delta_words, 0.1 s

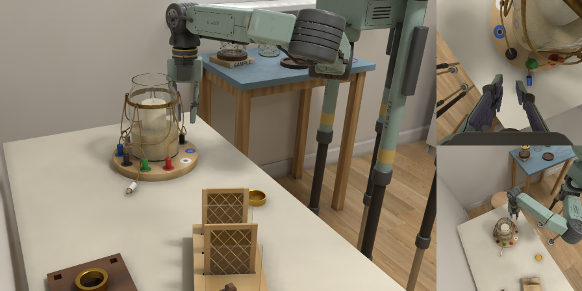R -76 450 1096, 1 100 -8, -100 1 3, 26. Base. Camera 522, 1 44 90, 100 -2 0

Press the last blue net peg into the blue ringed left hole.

R left 36 down 15 away 3 tipaway 4 ccw 9 tipleft 1 B500500500
